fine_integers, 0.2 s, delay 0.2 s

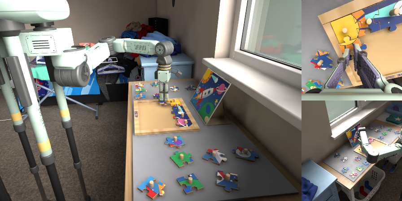R 631 105 53, 0 0 -100, -34 -94 0, 9. Base. Camera 472 -826 452, 9 91 -41, 99 -11 -3
63070,10522,5323,-30920,5359,-33,903,0,0,0

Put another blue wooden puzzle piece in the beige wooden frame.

63069,10516,4378,-30921,5365,-32,672,5,14,1
